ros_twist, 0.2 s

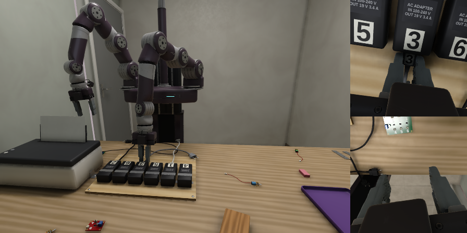R 296 -337 210, -11 7 -99, 14 -99 -9, 60. L 432 -9 36, 17 -1 -98, -2 -100 1, 18. Base. Camera 1074 202 396, -96 -11 -24, -11 99 -2

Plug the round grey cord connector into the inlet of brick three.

right_twist: {linear: {x: -0.002, y: 0.000, z: 0.001}, angular: {x: 0.00, y: 0.00, z: 0.00}}
right_gripper: {position: 0.060}
left_twist: {linear: {x: -0.002, y: -0.002, z: 0.000}, angular: {x: 0.01, y: 0.02, z: 0.02}}
left_gripper: {position: 0.036}
cmd_vel: {linear: {x: 0.000, y: 0.000}, angular: {z: 0.00}}
